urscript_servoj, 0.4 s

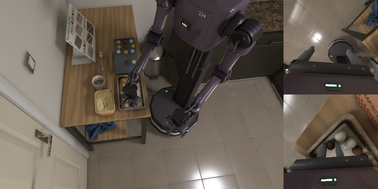R joints 12 1 -20 62 -14 -72 19, 465 -103 819, 0 0 -100, 24 -97 0, 27. L joints -5 -1 6 97 -18 -92 11, 423 240 926, 0 0 -100, 0 -100 0, 110. Torso joints 945. Base. Camera 824 370 2014, -34 -35 -87, -73 68 1
servoj([0.2011, 0.0102, -0.3409, 1.0821, -0.2504, -1.2593, 0.3291]) # right
rq_move(193) # right
servoj([-0.0900, -0.0159, 0.1111, 1.6913, -0.3088, -1.6018, 0.1995]) # left
rq_move(0) # left
set_torso([0.945])
set_base([0.000, 0.000, 0.0000])

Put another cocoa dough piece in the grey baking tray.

servoj([0.2000, 0.0111, -0.3417, 1.0820, -0.2498, -1.2552, 0.3286]) # right
rq_move(170) # right
servoj([-0.0887, -0.0161, 0.1113, 1.6897, -0.3087, -1.6017, 0.1993]) # left
set_base([0.000, 0.000, -0.0003])
